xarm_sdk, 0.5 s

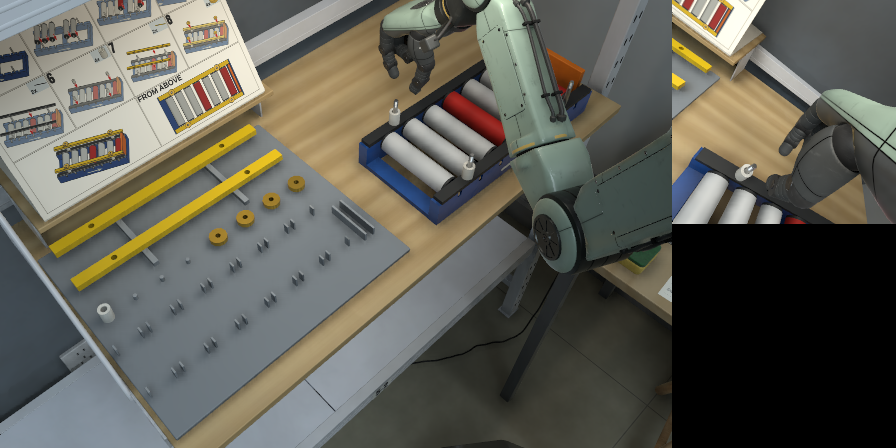R 636 165 142, 1 -1 -100, 84 54 1, 16, tips 19 31 148, 20 81 150, 8 52 89, -14 49 79. Base. Camera -195 378 855, 60 -7 -80, -12 -99 -1
arm.set_servo_cartesian([636.3, 165.2, 142.3, 179.6, 0.9, 123.0])
arm.set_gripper_position(119)
arm.move_thumb(19.0, 31.4, 148.5)
arm.move_index(20.1, 80.9, 150.2)
arm.move_middle(8.3, 52.3, 88.9)
arm.move_ring(-13.6, 48.7, 79.3)
base.move(0.0, 0.0, 0.0)

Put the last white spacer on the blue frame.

arm.set_servo_cartesian([569.2, 270.0, 130.9, 179.4, 0.5, 122.4])
arm.set_gripper_position(117)
arm.move_thumb(19.0, 31.5, 148.5)
arm.move_index(19.6, 80.6, 150.1)
arm.move_middle(8.2, 51.8, 88.3)
arm.move_ring(-13.4, 48.9, 78.8)
